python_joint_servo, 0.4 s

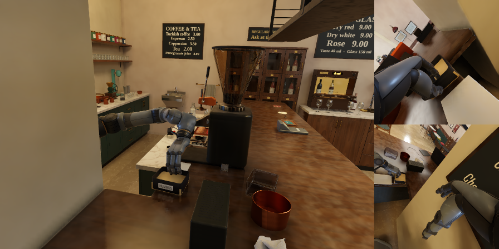R joints 165 42 -90 59 124 -111 55, 370 -2 470, 0 0 -100, 100 0 0, 96, tips 17 -13 122, 29 106 124, 6 107 125, -18 107 121. L joints 78 83 -61 83 122 -60 -42, 669 328 42, 22 -6 -97, -56 81 -18, 18, tips 17 -30 123, 25 -65 125, 6 -64 124, -14 -63 121. Torso joints 711. Camera 1359 -64 477, -81 52 -29, 53 85 4
right.servo_j([2.881, 0.740, -1.577, 1.022, 2.159, -1.930, 0.954])
right.gripper.move(0.096)
right.move_thumb(0.017, -0.013, 0.122)
right.move_index(0.029, 0.106, 0.124)
right.move_middle(0.006, 0.107, 0.125)
right.move_ring(-0.018, 0.107, 0.121)
left.servo_j([1.368, 1.444, -1.068, 1.445, 2.135, -1.040, -0.733])
left.gripper.move(0.018)
left.move_thumb(0.017, -0.030, 0.123)
left.move_index(0.025, -0.065, 0.125)
left.move_middle(0.006, -0.064, 0.124)
left.move_ring(-0.014, -0.063, 0.121)
torso.move(0.711)

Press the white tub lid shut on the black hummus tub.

right.servo_j([2.881, 0.741, -1.577, 1.024, 2.159, -1.930, 0.954])
left.servo_j([1.368, 1.444, -1.067, 1.446, 2.136, -1.040, -0.733])
left.gripper.move(0.062)
left.move_thumb(0.017, -0.007, 0.124)
left.move_index(0.027, -0.087, 0.125)
left.move_middle(0.006, -0.086, 0.124)
left.move_ring(-0.016, -0.086, 0.121)
